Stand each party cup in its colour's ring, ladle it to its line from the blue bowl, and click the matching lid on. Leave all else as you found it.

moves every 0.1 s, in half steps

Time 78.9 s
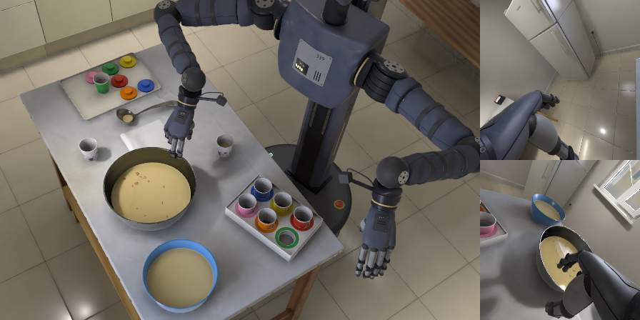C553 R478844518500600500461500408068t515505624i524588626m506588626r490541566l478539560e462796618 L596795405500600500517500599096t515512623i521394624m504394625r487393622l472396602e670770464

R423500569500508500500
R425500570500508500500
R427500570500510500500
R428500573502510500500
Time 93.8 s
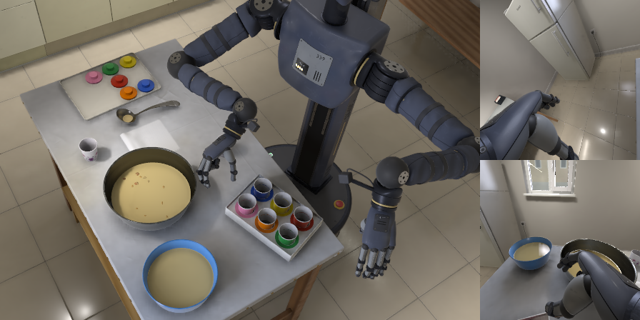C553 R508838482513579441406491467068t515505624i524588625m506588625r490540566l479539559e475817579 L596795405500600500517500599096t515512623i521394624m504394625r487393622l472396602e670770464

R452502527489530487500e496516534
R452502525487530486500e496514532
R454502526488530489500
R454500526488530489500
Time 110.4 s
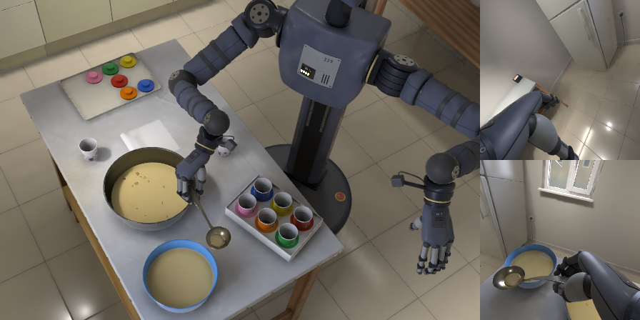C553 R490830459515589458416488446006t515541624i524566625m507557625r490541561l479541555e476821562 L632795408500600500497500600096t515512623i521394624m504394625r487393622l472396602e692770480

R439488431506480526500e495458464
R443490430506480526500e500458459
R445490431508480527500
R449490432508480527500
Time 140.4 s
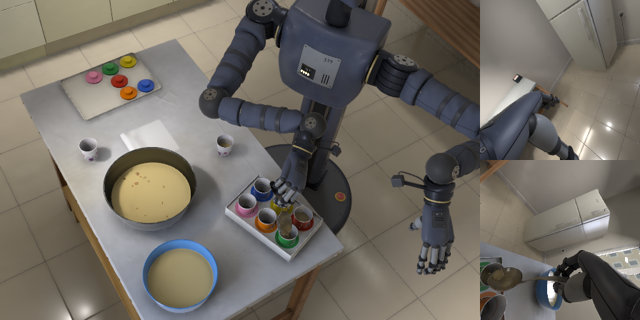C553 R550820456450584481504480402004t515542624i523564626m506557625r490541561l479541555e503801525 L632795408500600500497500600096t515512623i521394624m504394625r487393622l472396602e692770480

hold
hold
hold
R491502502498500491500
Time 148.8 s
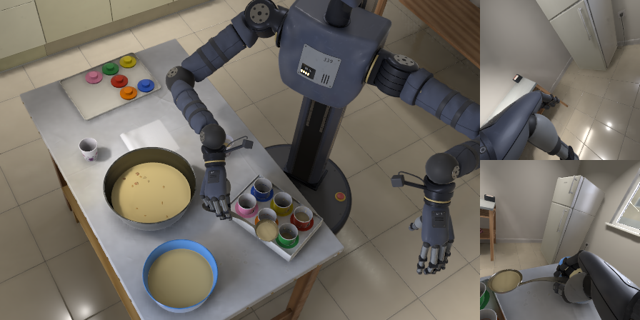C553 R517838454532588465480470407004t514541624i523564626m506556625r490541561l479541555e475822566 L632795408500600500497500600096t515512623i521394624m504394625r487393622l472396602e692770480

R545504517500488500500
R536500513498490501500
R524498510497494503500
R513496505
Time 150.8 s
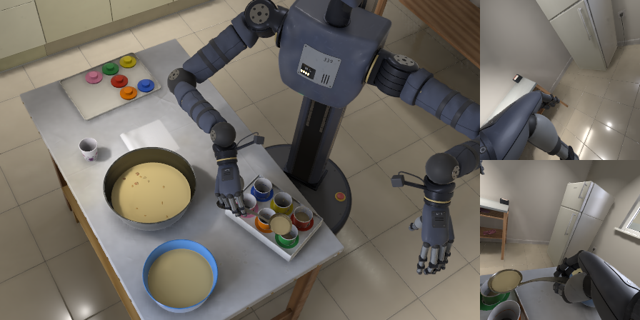C553 R526838457533588466488469406004t514541624i523564626m506556625r490541561l479541555e476823565 L632795408500600500497500600096t515512623i521394624m504394625r487393622l472396602e692770480

R512488501499498514500
R518482500499500520500
R520480501499500522500
R519480499499498520500
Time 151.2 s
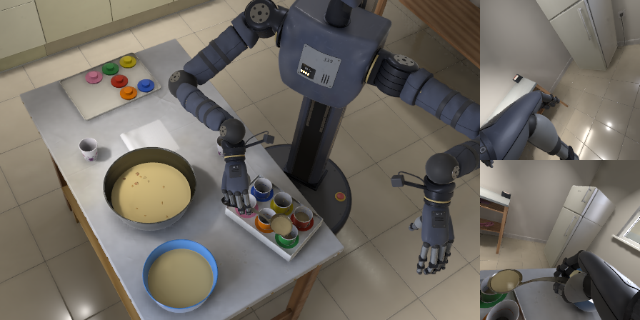C553 R529835457522591466492467406004t514541624i523564626m506556625r490541561l479541555e477821561 L632795408500600500497500600096t515512623i521394624m504394625r487393622l472396602e692770480

R516484500500500516500
R515486500500500516500
R515484500502500515500
R513484499502500515500
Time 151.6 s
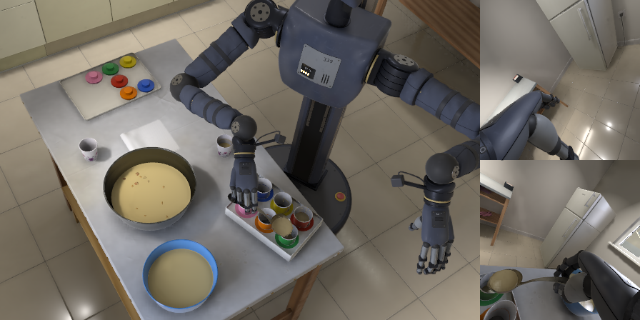C553 R532832457509594466497466406004t514541624i523564626m506556625r490541561l479541555e479819555 L632795408500600500497500600096t515512623i521394624m504394625r487393622l472396602e692770480

R515486500500500515500
R515486500500500515500
R515486500502500515500
R516486500502500515500
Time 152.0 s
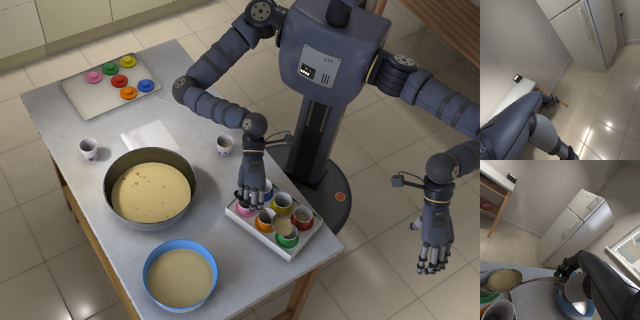C553 R535829456497595468502468405004t514541624i523564626m506556624r490541561l479541555e481816550 L632795408500600500497500600096t515512623i521394624m504394625r487393622l472396602e692770480

R519484499502500517500
R523484500501500519500e515476467
R523484498501500519500
R525486498501500519500
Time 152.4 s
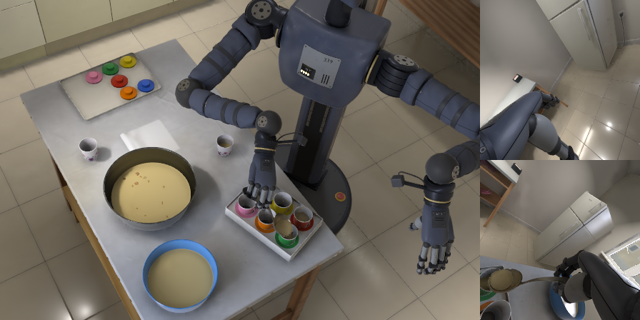C553 R539825456483594469506470405004t514541624i523564626m506556624r490541561l479541555e485811543 L632795408500600500497500600096t515512623i521394624m504394625r487393622l472396602e692771480

R525486498501500521500
R527486499503500521500
R529486499503500521500
R532486498502500523500m501500500
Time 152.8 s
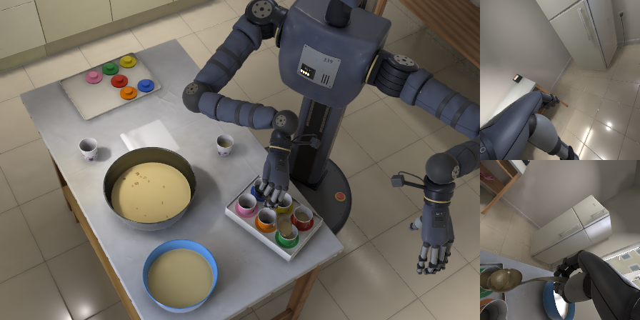C553 R544822455468590471511473404004t514541624i523564626m506556624r490541561l479541555e491807535 L632795408500600500497500600096t515512623i521394624m504394625r487393622l472396602e692770480

R533488498502500525500
R529490499500500523500
R523494500500500516500
R512496501500500508500
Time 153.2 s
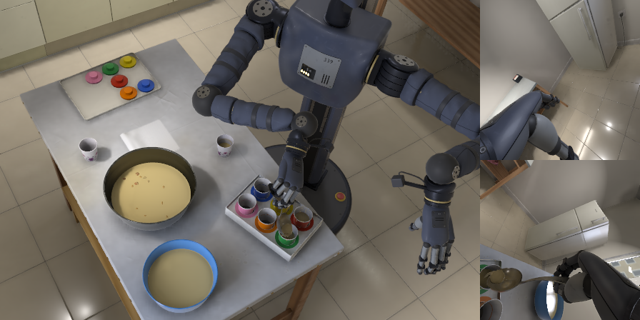C553 R550820455454585472515476404004t515541624i523564626m507557625r490541561l479541555e498802528 L632795408500600500497500600096t515512623i521394624m504394625r487393622l472396602e692770480

hold
hold
hold
hold
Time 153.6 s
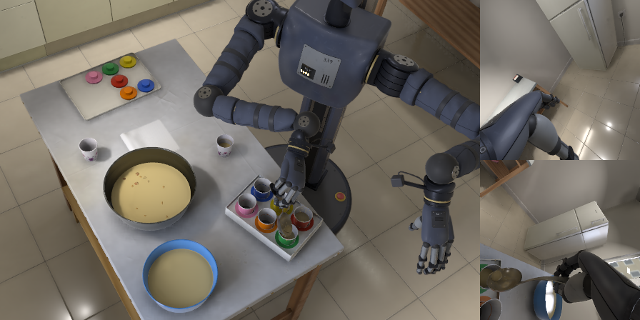C553 R550820455453584472515477404004t515541624i523564626m507557625r490541561l479541555e499802527 L631795408500600500497500600096t515512623i521394624m504394625r487393622l472396602e692770480

hold
hold
hold
R492502500500500492500
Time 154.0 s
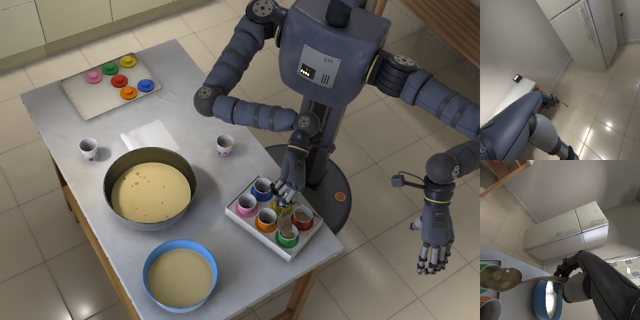C553 R550820455453584472515477404004t515541624i523564626m507557625r490541561l479541555e499802528 L632795408500600500497500600096t515512623i521394624m504394625r487393622l472396602e692771480

R481504501500500484500
R468508502498500475500
R460512504498500468500
R458514504496500466500e450530551
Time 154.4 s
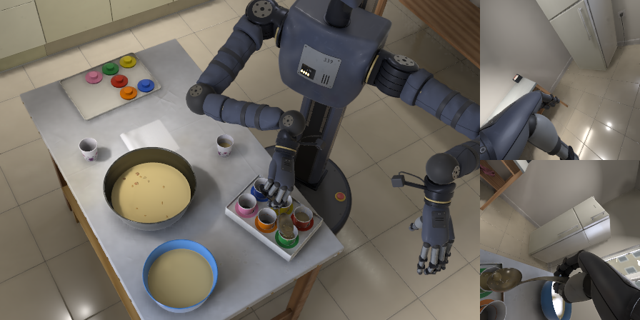C553 R545822455468590471511473404004t515541624i523564626m507557625r490541561l479541555e492807534 L632795408500600500497500600096t515512623i521394624m504394625r487393622l472396602e692771480

R460514504496500466500e454526552
R457512500498502468500
R454510493497502472500
R448506485497504479500
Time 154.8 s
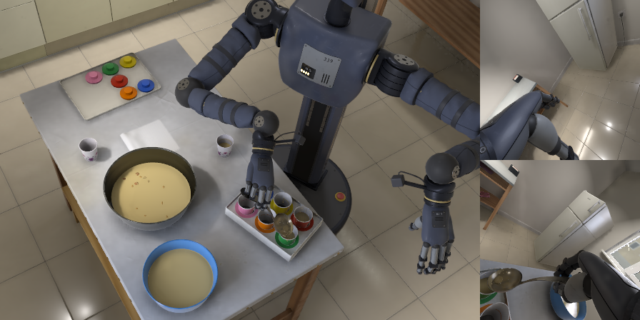C553 R536825455490594468503469405004t515541624i523564626m507557625r490541561l479541555e483812545 L632795408500600500497500600096t515512623i521394624m504394625r487393622l472396602e692770481

R437500478498508483500
R425496471498510485500
R414496466499512489500
R410496463500514494500
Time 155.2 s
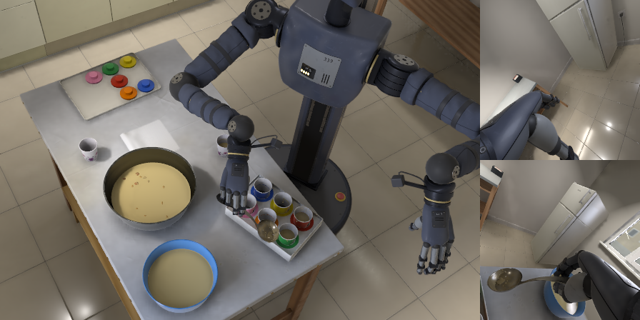C553 R522825450498595468494468406004t515541624i523564626m507557625r490541561l479541555e479813551 L632795408500600500497500600096t515512623i521394624m504394625r487393622l472396602e692770481

R413496462499512498500e487482503
R415496462500512502500e488478497
R415494460501514504500
R417494461501514504500
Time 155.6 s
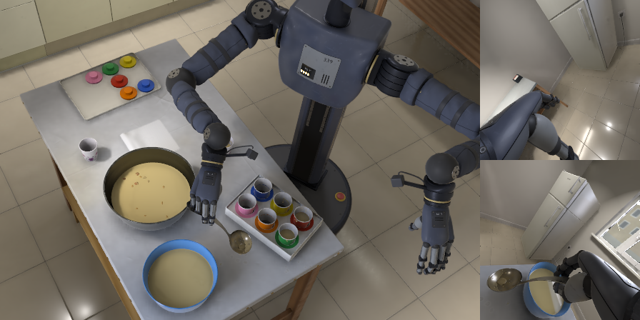C553 R500824441495595468483468407004t515541624i523564626m507557625r490541561l479541555e477808550 L632795408500600500497500600096t515512623i521394624m504394625r487393622l472396602e692771480

R417494461501512504500
R417496461501512504500
R417496461499512504500
R423496462499512504500
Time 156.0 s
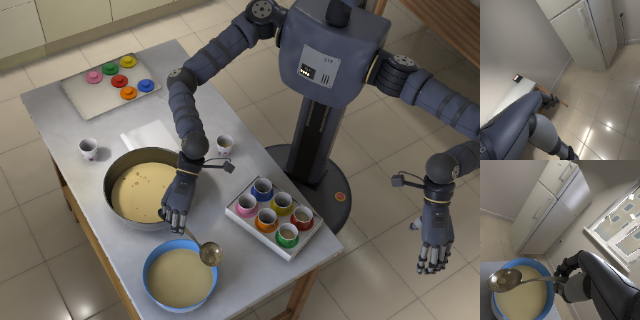C553 R481824432489595470475468408004t515541624i523564626m507557625r490541561l479541555e478804546 L632795408500600500497500600096t515512623i521394624m504394625r487393622l472396602e692770480

R430498466501512504500
R448504470500510506500
R465512477502506509500
R484520482504504509500
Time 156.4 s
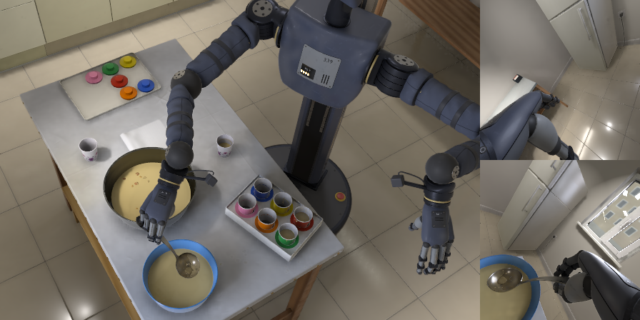C553 R469824426484595472470469410004t515541624i523564626m507557625r490541561l479541555e482800540 L631795408500600500497500600096t515512623i521394624m504394625r487393622l472396602e692770480

R498528485503504511500
R511536490505502514500
R514538493505500512500e515506489
R509538496e509506496
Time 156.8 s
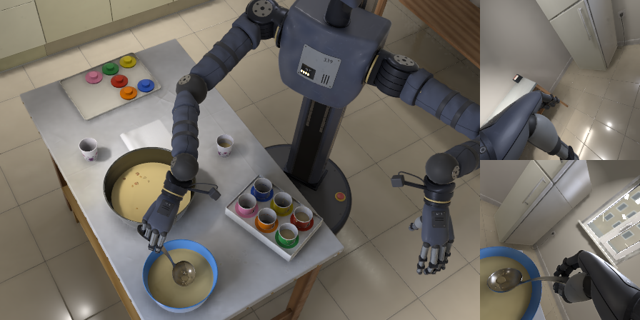C553 R469832423474594477472470409004t515541624i523564626m507557625r490541561l479541555e486801537 L632795408500600500497500600096t515512623i521394624m504394625r487393622l472396602e692770480

R500534500498500500500
R495534505497500495500
R493534504496500493500
R493534504494500490500
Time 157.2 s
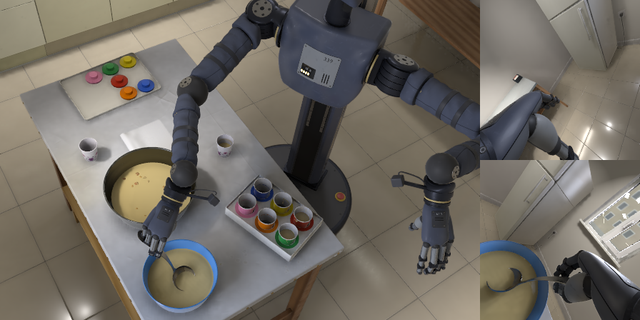C553 R468840424477594475471469409004t515542624i523564626m507557625r490541561l479541555e486805538 L632795408500600500497500600096t515512623i521394624m504394625r487393622l472396602e692770481

R490530506495500488500
R484526508492500482500
R479522509489500477500
R479518511489500477500
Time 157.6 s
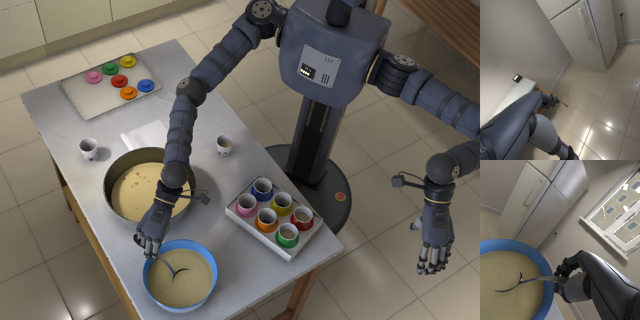C553 R466846425487595470468468411004t515542624i523564626m507557625r490541561l479541555e485809541 L632795408500600500497500600096t515512623i521394624m504394625r487393622l472396602e692770481

R483512510489500479500
R486500507492500484500
R493488504495500488500
R496480501496500493500
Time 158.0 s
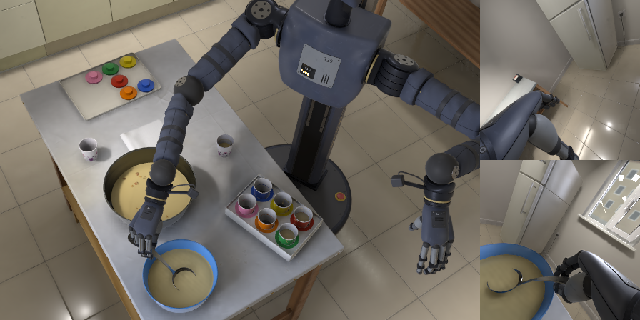C553 R463847426501593463463466414004t514541624i523564626m507557625r490541561l479541555e483810544 L631795408500600500497500600096t515512623i521394624m504394625r487393622l472396602e692770481

R498482501
R498482501
R500482500
R502480500
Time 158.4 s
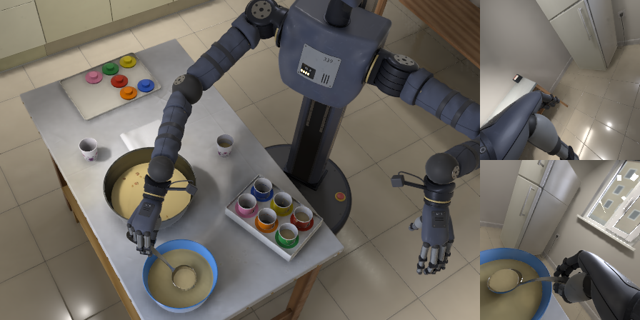C553 R463843426502593463462466414004t514541624i523564625m507557625r490541561l479541555e482809545 L632795408500600500497500600096t515512623i521394624m504394625r487393622l472396602e692770481

R502480500499500498500
R498482501497500495500
R495486505496500491500
R490488506493500486500
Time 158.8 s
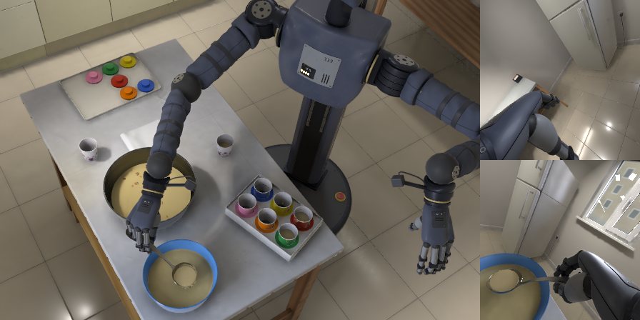C553 R462840427505592461461466414004t514541624i523564625m507557625r490541561l479541555e481808545 L632795408500600500497500600096t515512623i521394624m504394625r487393622l472396602e692770480

R488488505492500482500
R488488505490500481500
R490488506490500481500
R495492505495500486500
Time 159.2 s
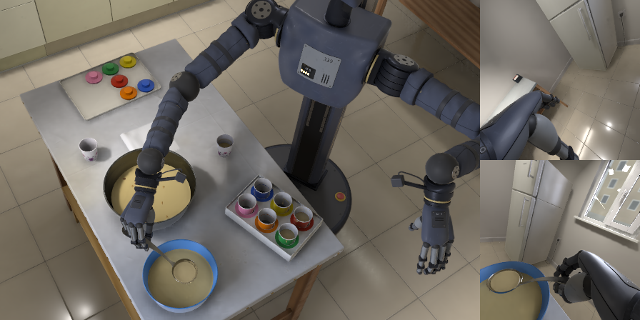C553 R461837427517587455456466417004t514541624i523564625m507557625r490541561l479541555e479809547 L632795408500600500497500600096t515512623i521394624m504394625r487393622l472396602e692770480

R498494501498500493500
hold
hold
hold
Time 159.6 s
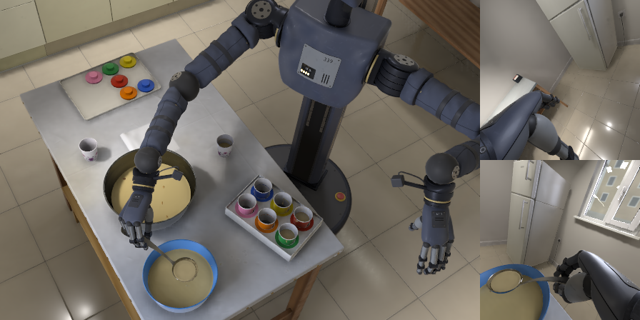C553 R460836427520587454455466417004t514541624i523564625m507557625r490541561l479541555e479809548 L632795408500600500497500600096t515512623i521394624m504394625r487393622l472396602e692770480

hold
hold
hold
hold
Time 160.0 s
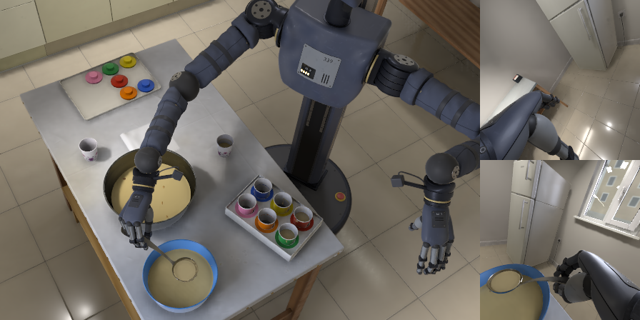C553 R460837427520587454455466417004t514541624i523564625m507557625r490541561l479541555e479809548 L632795408500600500497500600096t515512623i521394624m504394625r487393622l472396602e692770480

hold
hold
hold
hold
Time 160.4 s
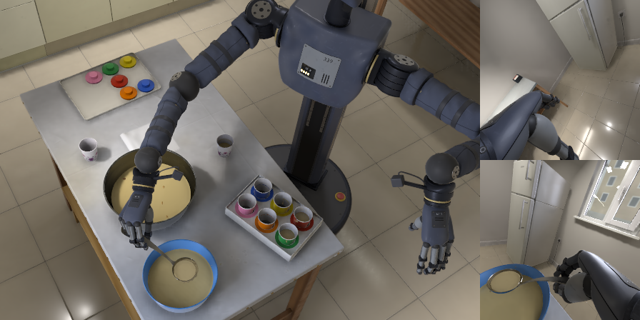C553 R460837427520587454455466417004t514541624i523564625m507557625r490541561l479541555e479809548 L632795408500600500497500600096t515512623i521394624m504394625r487393622l472396602e692770480

hold
hold
hold
hold
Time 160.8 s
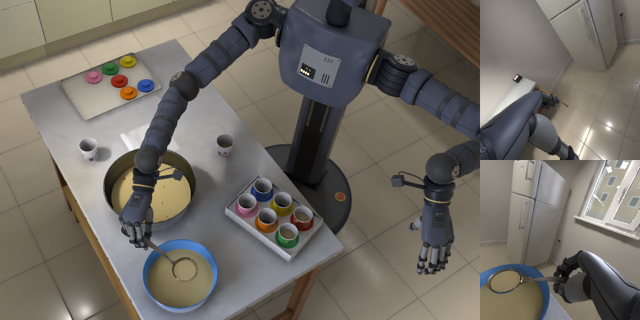C553 R460837427520587454455466417004t514541624i523564625m507557625r490541561l479541555e479809548 L632795408500600500497500600096t515512623i521394624m504394625r487393622l472396602e692770480

hold
hold
hold
R503498505498500501500
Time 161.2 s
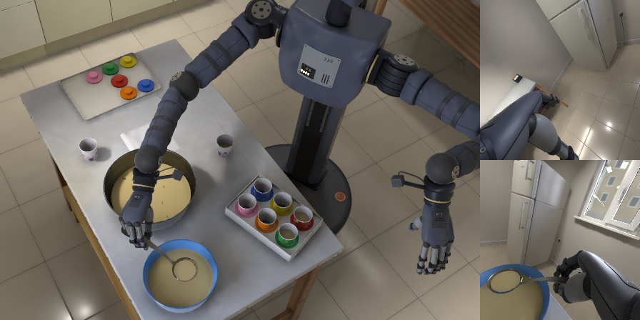C553 R460837427520587454455466417004t514541624i523564625m507557625r490541561l479541555e479809548 L632795408500600500497500600096t515512623i521394624m504394625r487393622l472396602e692770480

R506496508495498503500
R513494514
R518494519498500501500e482506524
R525494523500496500500e481504528
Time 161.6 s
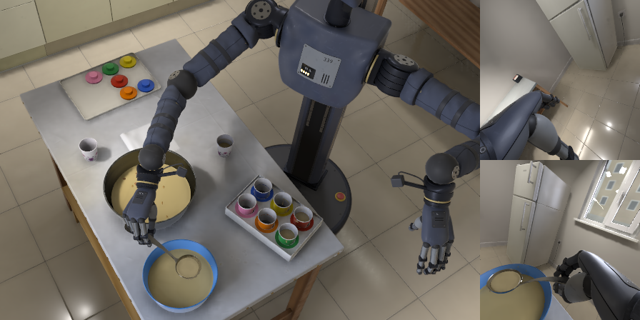C553 R463836430518586452457463418004t514541624i523564625m507557625r490541561l479541555e477811552 L632795408500600500497500600096t515512623i521394624m504394625r487393622l472396602e692770480

R531494526502492499500
R534494527503486497500
R535496523503480497500
R534496519500476498500
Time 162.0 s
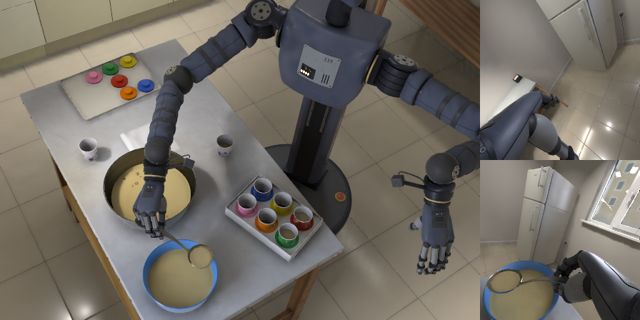C553 R470835435523587455463465414004t514541624i523564625m507557625r490541561l479541555e474812557 L632795408500600500497500600096t515512623i521394624m504394625r487393622l472396602e692770480

R537498516500472498500
R538498514500470500500
R540498514498470500500
R543500517498472500500
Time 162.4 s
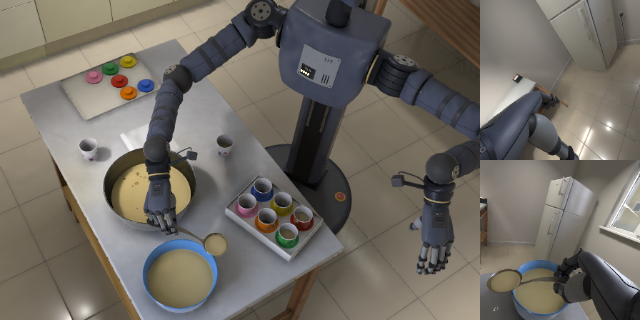C553 R480835439533587462485465408004t514541624i523564625m507557625r490541561l479541555e474813558 L632795408500600500497500600096t515512623i521394624m504394625r487393622l472396602e692770480

R545500517500472500500
R549502518500470498500
R553502519500470498500
R558504523500472498500
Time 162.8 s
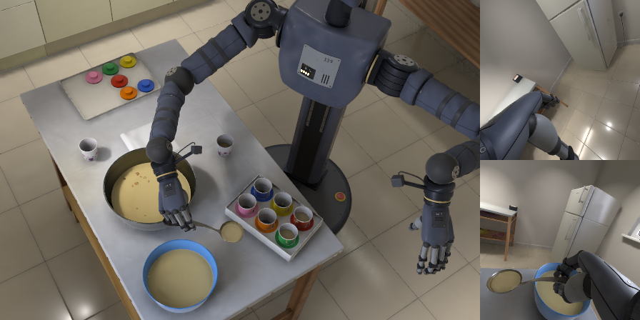C553 R491835443540587470506465407004t514541624i523564625m507557625r490541561l479541555e475814557 L632795408500600500497500600096t515512623i521394624m504394625r487393622l472396602e692770480

R562504524500472498500
R564506526502470499500
R565506527502470499500t502503499i500499499m499499499
R569506528500472498500
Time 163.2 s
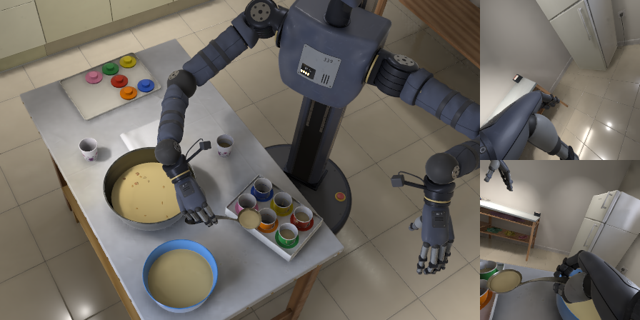C553 R505837449546587480526466410004t514541624i523564625m507557625r490541561l479541555e477817557 L632795408500600500497500600096t515512623i521394624m504394625r487393622l472396602e692770480

R569508528500472498500
R565508527503472497500e511504490
R562508526503474497500
R556506522503478497500
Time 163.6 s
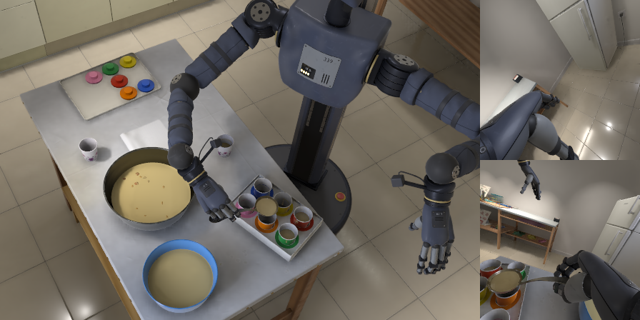C553 R521838454550586491544466417004t515541624i523564625m506557624r490541561l479541555e479819555 L632795408500600500497500600096t515512623i521394624m504394625r487393622l472396602e692770480

R549504520500482498500
R537498516498486501500
R528496513498490501500
R515496508
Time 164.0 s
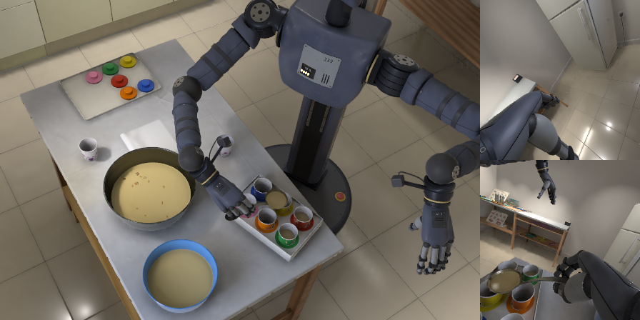C553 R529839458550586496553466422004t515541624i523564625m506557624r490541561l479541555e481820554 L632795408500600500497500600096t515512623i521394624m504394625r487393622l472396602e692770480

R503498503500498500500
hold
hold
hold
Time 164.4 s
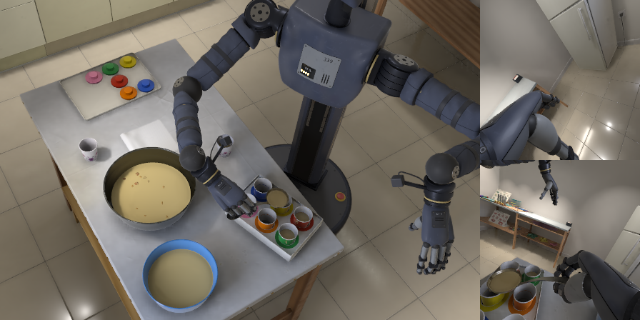C553 R530839458550586496554465423004t515541624i523564625m506557624r490541561l479541555e481820554 L632795408500600500497500600096t515512623i521394624m504394625r487393622l472396602e692770480

hold
hold
hold
hold
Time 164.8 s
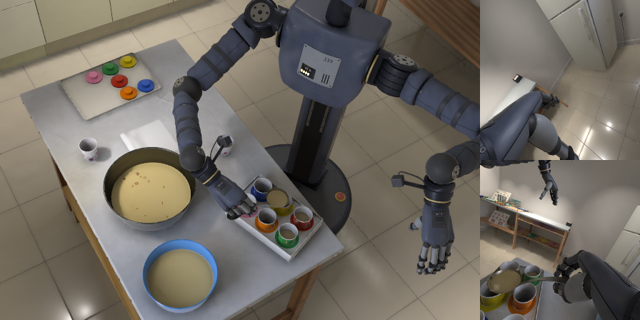C553 R530839458550586496554465423004t515541624i523564625m506557624r490541561l479541555e481820554 L632795408500600500497500600096t515512623i521394624m504394625r487393622l472396602e692770480

hold
hold
R503494503497500505500
R509488506493500511500t500503500
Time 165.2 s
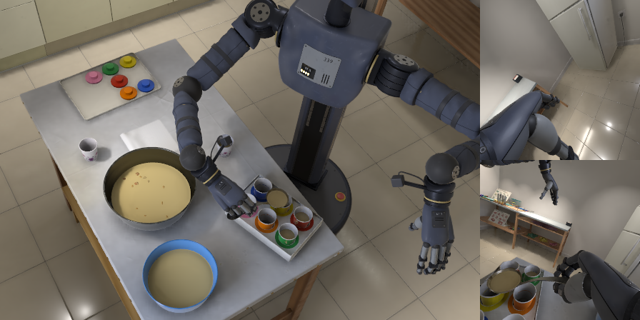C553 R530839458550587496554465423004t515541624i523564625m506557624r490541561l479541555e481820554 L632795408500600500497500600096t515512623i521394624m504394625r487393622l472396602e692770480

R514482512488498514500
R516478512485498517500
R514480512488500516500
R512484509491500512500
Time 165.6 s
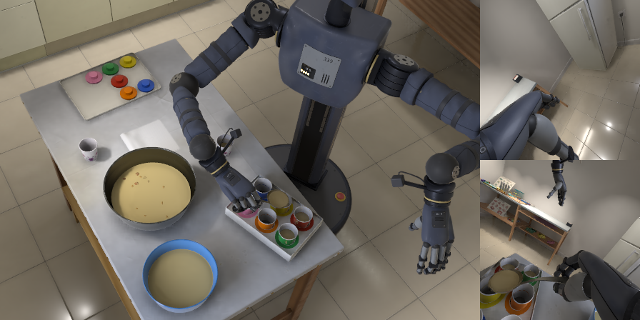C553 R533834460538592487559466427005t514541624i523564625m506557624r490541561l479541555e478818556 L632795408500600500497500600096t515512623i521394624m504394625r487393622l472396602e692770480

R510486509491500512500
R510484509491500512500
R510484509493500511500
R510486509493500511500
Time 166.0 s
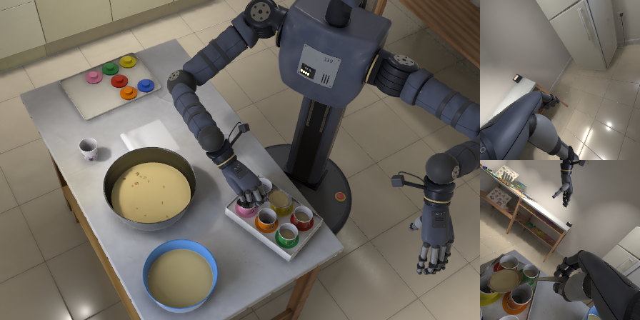C553 R535832462530594482562467429005t514541624i523564625m506557624r490541561l479541555e477816557 L632795408500600500497500600096t515512623i521394624m504394625r487393622l472396602e692770480

R510486509491498510500
R512486509491500510500
R512486509491500510500
R512486511491500510500e491488502
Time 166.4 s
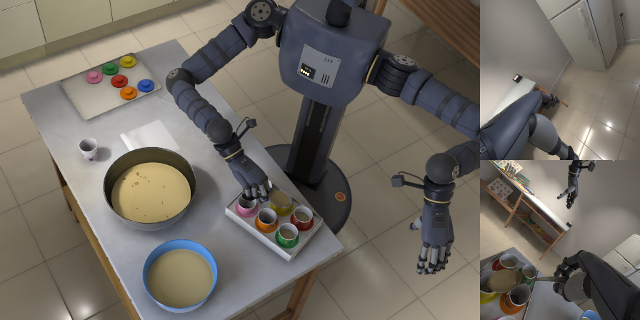C553 R537829463522595476565468431005t514541624i523564625m506557624r490541561l479541555e475815557 L632795408500600500497500600096t515512623i521394624m504394625r487393622l472396602e692770480

R514486512491500512500
R516486512488500514500
R517486515488500514500
R517486515490500514500
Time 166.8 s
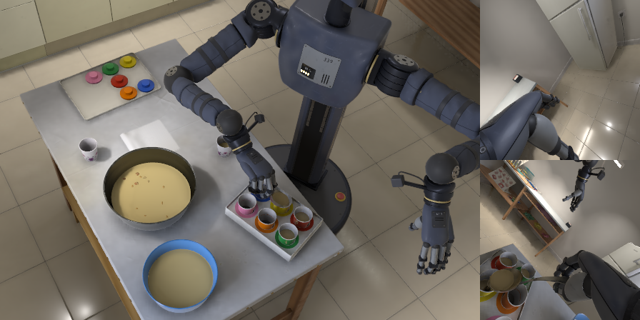C553 R540826466511594467569469434005t514541624i523564625m506557624r490541561l479541555e474813558 L632795408500600500497500600096t515512623i521394624m504394625r487393622l472396602e692770480

R519486515490500516500
R521486516488500516500
R520488517486500515500
R522488518485500517500
